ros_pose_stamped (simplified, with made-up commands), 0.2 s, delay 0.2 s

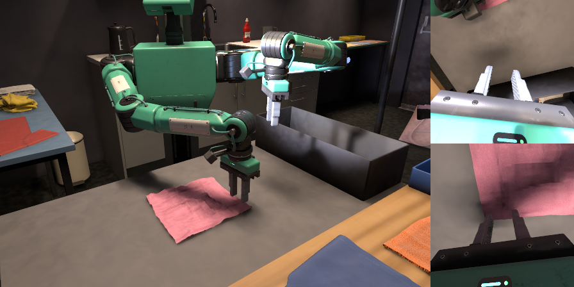R 669 170 38, 0 0 -100, -83 -56 0, 35. L 568 285 224, 0 -1 -100, -100 -2 0, 36. Base. Camera 1437 32 534, -91 9 -40, 10 99 -2
right_pose: {position: {x: 0.6688, y: 0.1702, z: 0.0376}, orientation: {x: -0.884, y: 0.468, z: 0.001, w: 0.001}}
right_gripper: {position: 0.0346}
left_pose: {position: {x: 0.5685, y: 0.2846, z: 0.2244}, orientation: {x: 0.713, y: -0.701, z: 0.006, w: 0.005}}
left_gripper: {position: 0.0357}
base: {forward: 0.0000, left: 0.0000, turn_left: 0.000}

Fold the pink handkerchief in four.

right_pose: {position: {x: 0.6539, y: 0.1453, z: 0.0564}, orientation: {x: -0.933, y: 0.360, z: 0.002, w: 0.002}}
left_pose: {position: {x: 0.5902, y: 0.2868, z: 0.2142}, orientation: {x: 0.800, y: -0.600, z: 0.001, w: 0.002}}
base: {forward: 0.0000, left: 0.0000, turn_left: -0.001}
